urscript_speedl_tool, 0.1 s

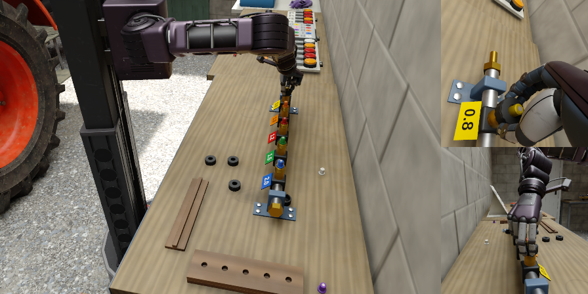R 237 543 1063, -1 100 -1, 61 1 79, 27, tips 11 19 104, 20 58 105, 5 60 106, -8 34 50, -18 33 45. Base. Camera 1495, 0 60 80, 100 0 0

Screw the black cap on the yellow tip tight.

speedl(in_tool([-0.002, -0.003, -0.001, -0.07, -0.02, 1.80]), a=5)
rq_move(216)
set_thumb([0.000, 0.000, 0.000])
set_index([0.000, 0.000, 0.000])
set_middle([0.001, -0.004, -0.010])
set_ring([0.000, 0.010, -0.011])
set_little([-0.005, 0.010, -0.001])
set_base([0.000, 0.000, 0.00])
